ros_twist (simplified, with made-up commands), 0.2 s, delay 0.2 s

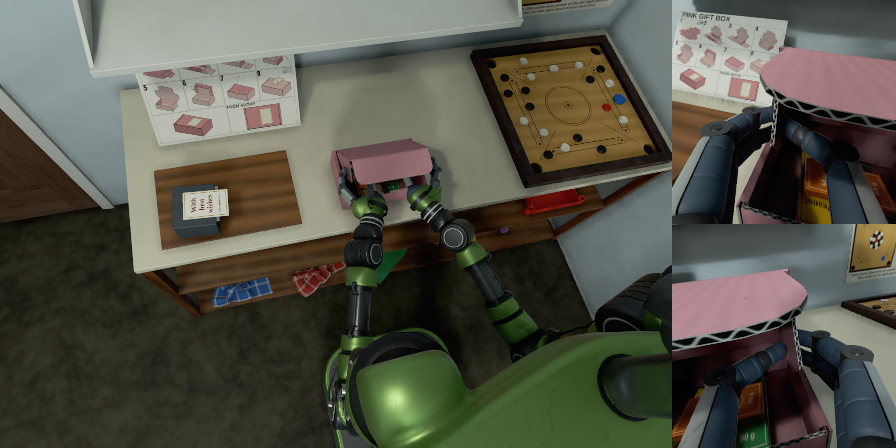R 614 -100 880, 98 -19 -7, -19 -98 -2, 5, tips 0 -5 141, 12 16 145, -12 16 146. L 616 94 880, 98 18 -8, 18 -98 2, 0, tips 0 2 141, 12 -12 144, -12 -11 145. Base. Camera 110 354 1900, 34 -17 -93, -24 -97 9

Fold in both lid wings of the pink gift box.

right_twist: {linear: {x: -0.086, y: -0.007, z: -0.008}, angular: {x: 0.01, y: 0.04, z: 0.00}}
right_gripper: {position: 0.018}
right_thumb: {thumb_x: 0.000, thumb_y: -0.053, thumb_z: 0.016}
right_index: {index_x: 0.000, index_y: 0.028, index_z: 0.009}
right_middle: {middle_x: 0.000, middle_y: 0.026, middle_z: 0.004}
left_twist: {linear: {x: 0.002, y: 0.000, z: -0.001}, angular: {x: 0.00, y: 0.00, z: 0.00}}
left_gripper: {position: 0.000}
left_thumb: {thumb_x: 0.000, thumb_y: 0.000, thumb_z: 0.000}
left_index: {index_x: 0.000, index_y: 0.000, index_z: 0.000}
left_middle: {middle_x: 0.000, middle_y: 0.000, middle_z: 0.000}
cmd_vel: {linear: {x: 0.000, y: 0.000}, angular: {z: 0.00}}
